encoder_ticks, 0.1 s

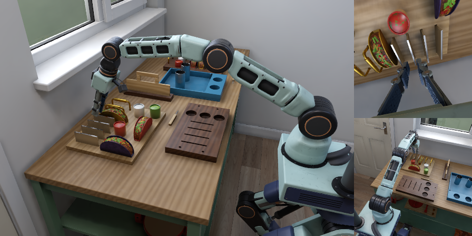R joints 2 58 6 40 -8 61 6, 808 -5 123, 37 -2 -93, 5 100 -1, 22. Torso joints 221. Base. Camera 256 840 707, 22 -81 -54, -96 -27 2
2072,2711,2122,2500,1958,2740,2111,22,221,0,0,2048

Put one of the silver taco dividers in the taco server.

2075,2711,2123,2557,1959,2679,2110,22,221,0,0,2048
